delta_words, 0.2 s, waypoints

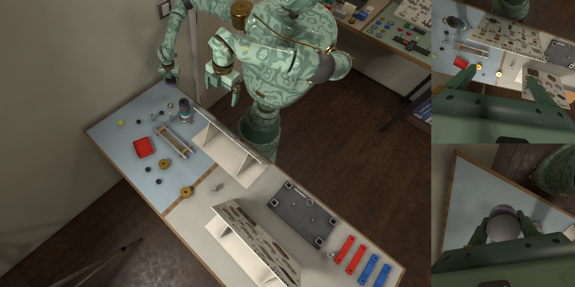R -236 1030 982, 1 100 0, 100 -1 -8, 59. L 35 647 566, 0 100 0, 75 0 -66, 110. Base. Camera 1941, 2 87 49, 100 -2 0

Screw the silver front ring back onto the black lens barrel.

R right 19 up 26 near 36 tipaway 0 close 10 L near 1 B500500500
